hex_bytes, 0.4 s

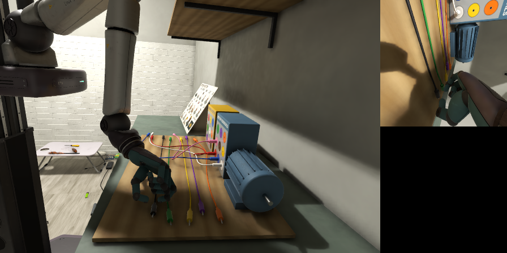R -69 300 399, 7 67 -74, 100 0 9, 9, tips 17 30 107, 18 64 108, 6 43 74, -10 41 66, -22 39 59. Base. Camera 1154, 2 26 97, 100 -6 0

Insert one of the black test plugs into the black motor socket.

86E80586E800800800E7C800800800800800800800800800800800800800800800800800800
